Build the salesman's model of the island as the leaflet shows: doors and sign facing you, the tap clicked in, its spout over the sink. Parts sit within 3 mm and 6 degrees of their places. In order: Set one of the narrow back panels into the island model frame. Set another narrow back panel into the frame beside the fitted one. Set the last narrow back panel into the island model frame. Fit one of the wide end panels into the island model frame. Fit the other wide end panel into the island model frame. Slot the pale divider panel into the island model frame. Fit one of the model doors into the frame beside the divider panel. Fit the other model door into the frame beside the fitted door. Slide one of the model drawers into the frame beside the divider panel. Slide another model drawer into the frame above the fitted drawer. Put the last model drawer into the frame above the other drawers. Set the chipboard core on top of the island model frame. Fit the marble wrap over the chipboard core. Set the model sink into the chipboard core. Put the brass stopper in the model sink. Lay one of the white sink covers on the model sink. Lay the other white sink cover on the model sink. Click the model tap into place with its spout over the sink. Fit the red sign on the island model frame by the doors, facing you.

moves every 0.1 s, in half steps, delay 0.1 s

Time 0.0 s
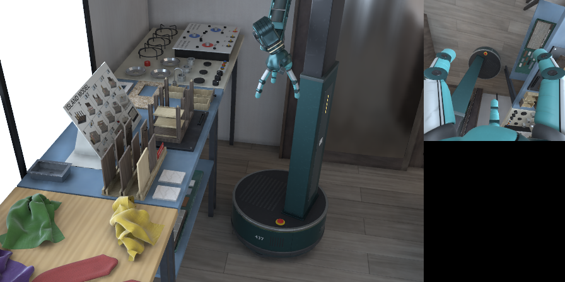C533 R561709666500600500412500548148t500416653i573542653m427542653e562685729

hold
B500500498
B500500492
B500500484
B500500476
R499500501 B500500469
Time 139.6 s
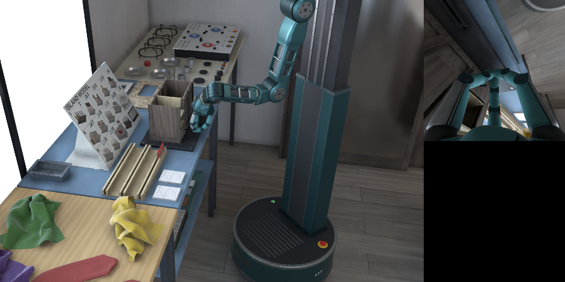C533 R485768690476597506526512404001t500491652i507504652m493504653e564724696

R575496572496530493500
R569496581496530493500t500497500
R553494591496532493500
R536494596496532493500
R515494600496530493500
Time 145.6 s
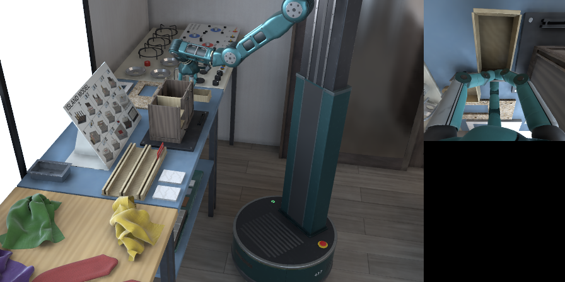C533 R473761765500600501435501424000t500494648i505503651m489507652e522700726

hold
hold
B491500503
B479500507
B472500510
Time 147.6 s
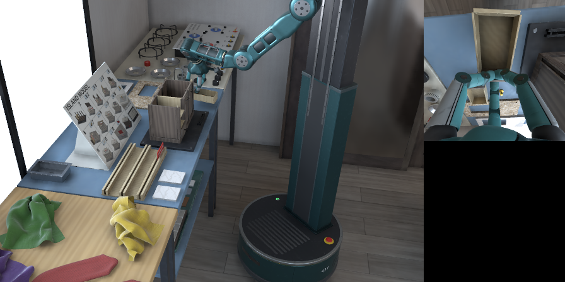C533 R482762768485599503427491433000t500494648i505503651m489507652e538707728

R544490496504542541500
R555480493503542542500
R567468488501538544500
R569458485500532542500
R555460485497524534500
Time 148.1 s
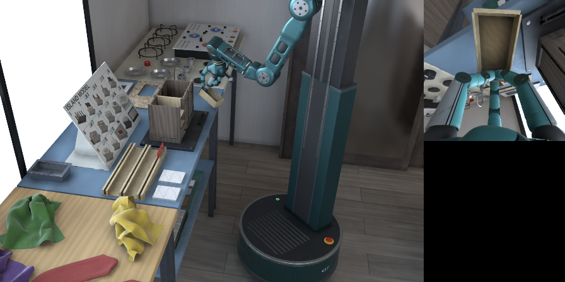C533 R495756766454588515416463460000t500494648i505503651m489507652e559720722

R530472485496516527500
R509484486496516521500
R496490487496520518500
R490492487493524518500
R490492487493526518500
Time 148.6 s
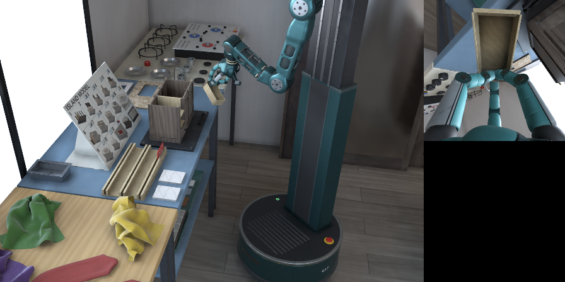C533 R500750763439576522421443477000t500494648i505503651m489507652e573724716

R492492491496524513500
R493494496499520510500
R492496497499518510500
R493496493496520510500
R497494483490528516500
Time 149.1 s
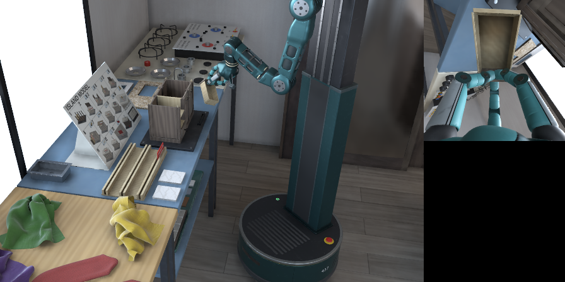C533 R497748761436569534426433498000t500494648i505503651m489507652e575725714

R503494472484538521500
R507496470483538520500
R509496475484534518500
R510498473480538520500
R514498466474544523500
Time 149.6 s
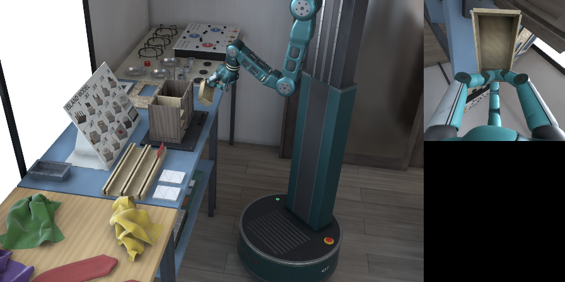C533 R499747755437564545442423528000t500494648i505503651m489507652e579725711

R523502458470550521500
R531504452466554517500
R537508446463556514500
R543512444460554511500
R544512442462550507500
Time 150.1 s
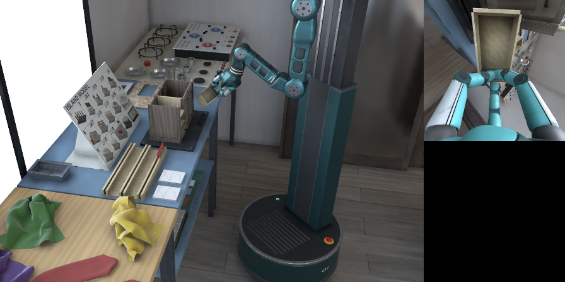C533 R507749742451570553479432570000t500494648i505503651m489507652e587726707

R543512444463546503500
R529510449469538500500
R512508458473530498500
R486510458475528497500
R466512449472530497500
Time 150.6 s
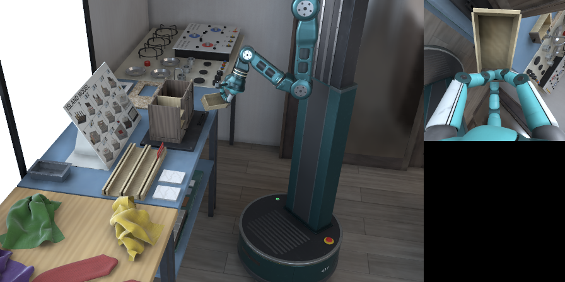C533 R515752728469584544510456589000t500494648i505503651m489507652e592726706

R452510432467534496500
R447506418463536491500
R450502406462536487500
R457498399463534486500
R465492399465532484500
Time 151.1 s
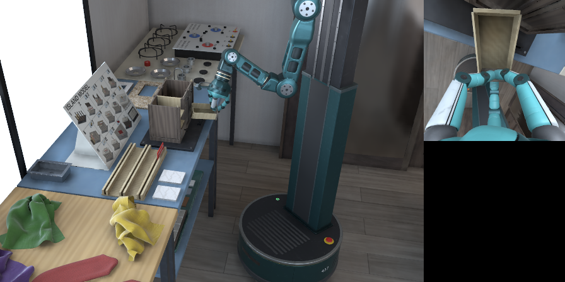C533 R502754706488597523537483591000t500494648i505503651m489507652e577725708

R472488404466528486500
R481488424473520487500
R488490448482514490500
R493494473490508496500
hold
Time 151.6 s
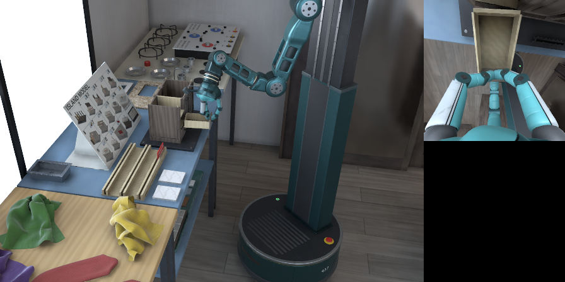C533 R497752684503600501554498584000t500494648i505503651m489507652e564723705

hold
hold
hold
hold
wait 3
R493500501501500499500
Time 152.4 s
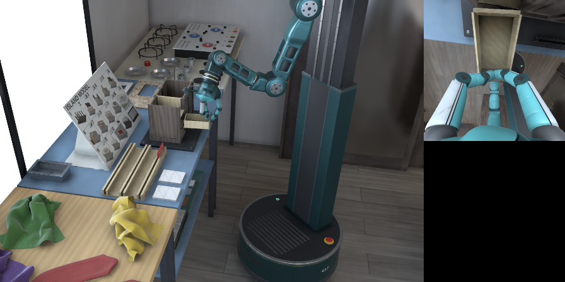C533 R497751684503600500554499584000t500494648i505503651m489507652e564723705

R484500501
R482500501503500500500
R486500503
R493500504
R497500506
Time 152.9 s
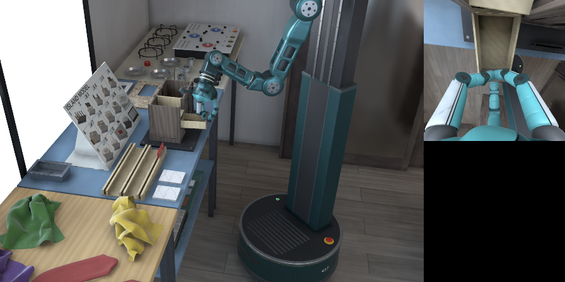C533 R493752685503600502554497584000t500494648i505503651m489507652e561722705

R493500501500506500500
R489500497500510500500
R490500496
hold
hold
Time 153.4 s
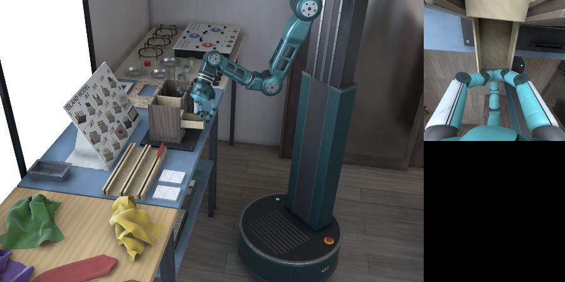C533 R491752685504600501558497581000t500494648i505503651m489507652e560721704

hold
R492498500500502500500
R477500500500506500500
R463500500500506500500
R458500503500506500500
R456500504
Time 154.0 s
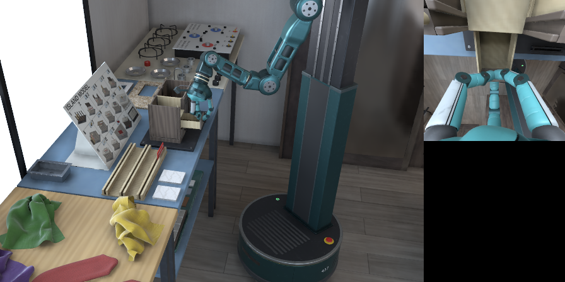C533 R487752685504600501560497580000t500494648i505503651m489507652e556720704

R460500505
R469500506
R479502504
R489502503
hold
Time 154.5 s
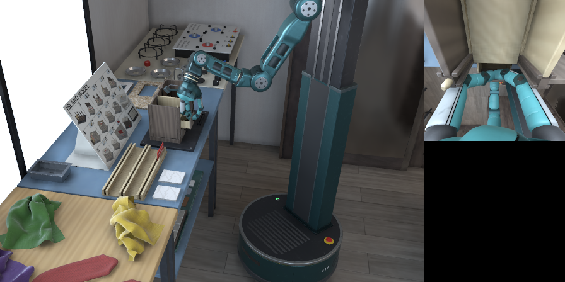C533 R478752686504600501562497579000t500494648i505503651m489507652e548716704

hold
R496500501500500503500t500519486m537479467
R496500501500500506500t500513492i476486479m529483478
R499500501500498506500t500499500i495497494m511493493
R499498501501498507500t500489504i509505501m497502500
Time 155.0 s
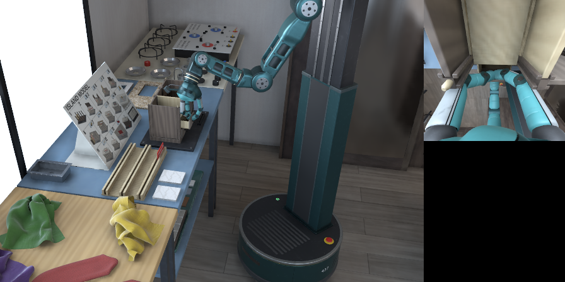C533 R477752686501600501562498578000t500494648i505503651m489507652e549717704

R500498500501500507500t500489504i511507502m496503500
R500498500503500508500t500490504i512507502m496503500
R499500501501500510500i511506502m496502500
R499498501503500511500t500499500i509505501m498501500
R500484503m500500501
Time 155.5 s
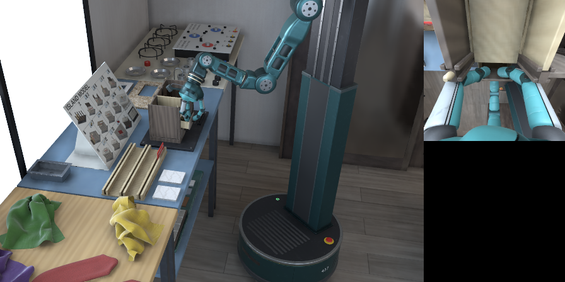C533 R478752685493600503562502578020t500481653i515509652m484509652e554719704

R501472501500498503500t500504500i501500501m502499500
R504474499500500503500t500504500i497498500m504497500
R513486496500500506500i496497500
R530500493500502511500i495497500
R541506493500504517500i497499500m501500500
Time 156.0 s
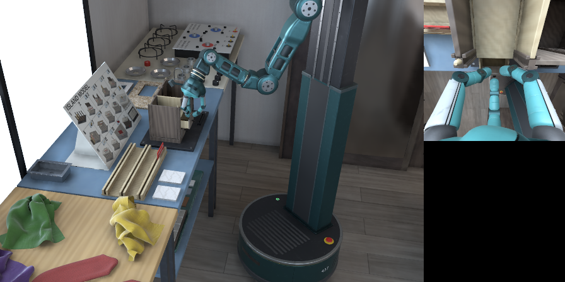C533 R479747686488599504562505578017t500485652i517510653m486508653e556720704

R540510495503504517500t500504499i496497498m505497498
R531516494503502514500t500505498i495497497m506496497
R517528497500502508500t500501500i498499500m501499500
R504536499t500503501i498499501m502499501
R496532501
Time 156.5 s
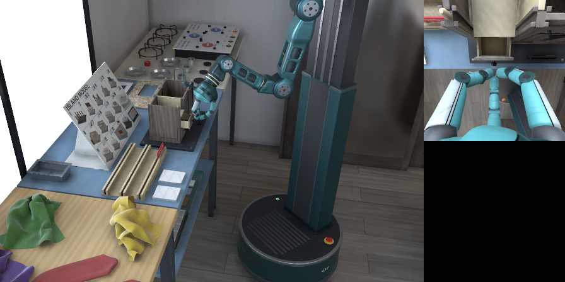C533 R487751684475597505563512577006t500489651i511507651m491505651e572724705

R490522501t500504501i497498501m503498501
R482510504t500505500i496498500m504498500
R476502504i496497500m504498500
R472500506i495497500
R472500506i498499499
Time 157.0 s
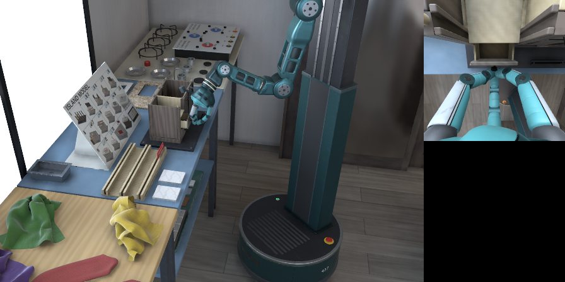C533 R483756685475597505563513577001t500493653i509505653m493504653e571724705

R472498506t500507497i494496496m507496496
R476498504
R486498503t500506497i495497497
R496500501
hold
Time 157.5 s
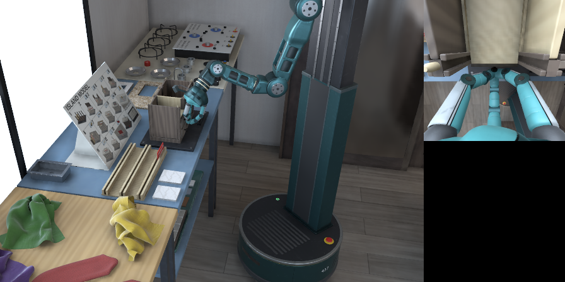C533 R477756686475597505563512577000t500493653i507504653m493504653e565723705

Rt500506497i495497497
Ri494497497m508496496
Rt500507497i493496497
R500498500t500508496i492496496m509495495
R513496499
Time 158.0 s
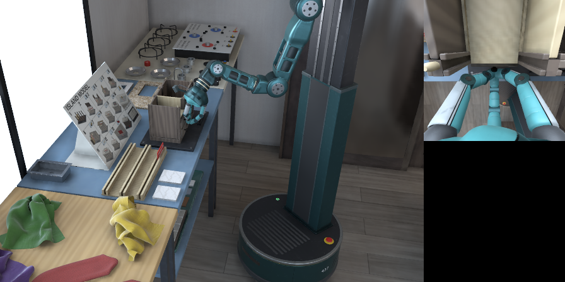C533 R477756686475597505563512577000t500493653i507504653m493504653e565723705

R530490496500502500500
R541474499499506499500t500502497i497498497m504498496
R547458504499512499500t500492499i506503499m495503499
R552446513497518497500t500485499i511507499m488507499
R555442521497520494500t500486500i511507500m488507500
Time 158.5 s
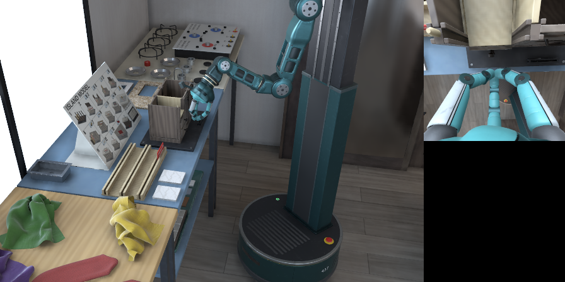C533 R485751686475597505567513573001t500492652i508505652m493504652e571724705

R544448536497522494500i508505501
R531460548497522494500
R518472564497522494500
R507480578497522494500
R497490590497522494500
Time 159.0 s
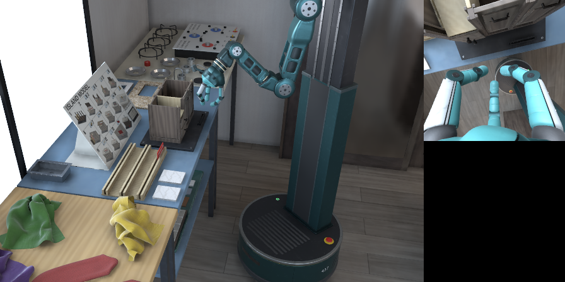C533 R496738697480598506580512558027t500478652i519511652m481511652e573725707

R490496600496522496500
R485500607496524496500
R485500607497524494500
R485500605497522494500
R484502603499522496500
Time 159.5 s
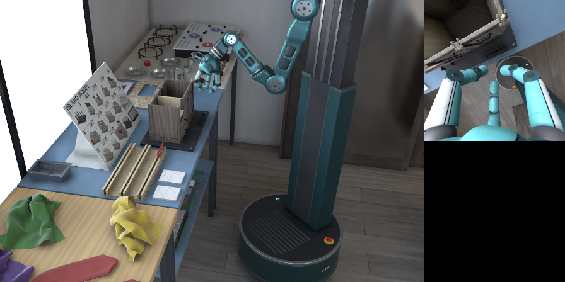C533 R493737724486599506592510539028t500478652i519511652m481511652e567723713

R480510602499524496500
R475516600497524494500
R468526596496524496500
R461536592497524497500
R459544586499522496500
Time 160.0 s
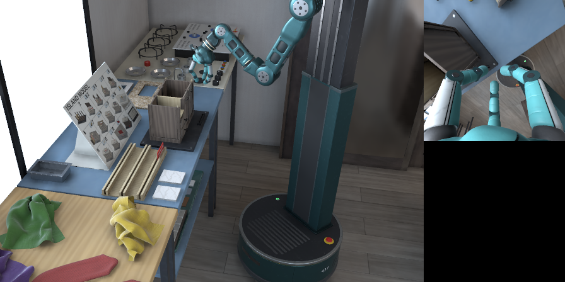C533 R487741752493600504598507517028t500478652i519511652m481511652e558719724

R457548582499522496500
R454552579497524497500
R453554578497524497500
R453552578500522497500
R454548573500520497500
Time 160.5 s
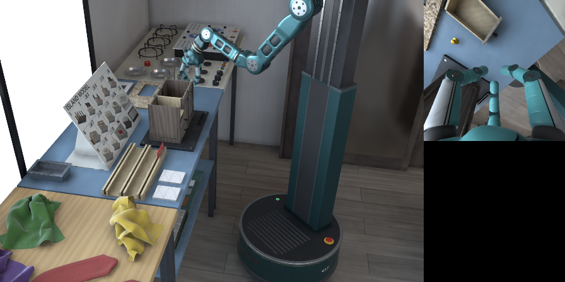C533 R474756777498600501600502493028t500478652i519511652m481511652e544707738

R463538556499516499500
R476526538500510500500
R487514518501506501500
hold
hold
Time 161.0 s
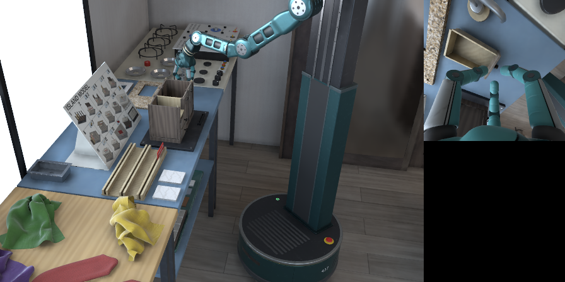C533 R467763788500600500598500482028t500478652i519511652m481511652e537698745

hold
hold
R499502499
hold
R500500497
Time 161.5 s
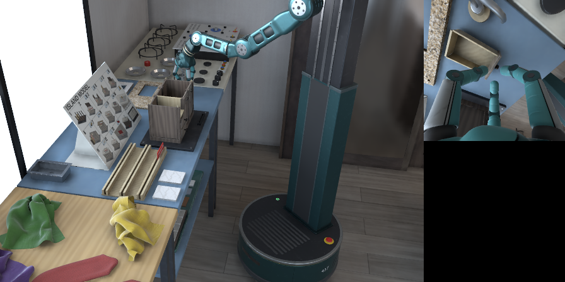C533 R467763788500600500598500482028t500478652i519511652m481511652e537698745

hold
hold
hold
hold
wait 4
R501518499
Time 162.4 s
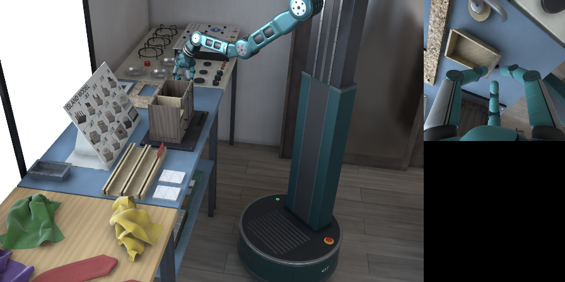C533 R467763788500600500598500482028t500478652i519511652m481511652e537699745

R500536497
R500540497
R500534500
R500520500
hold
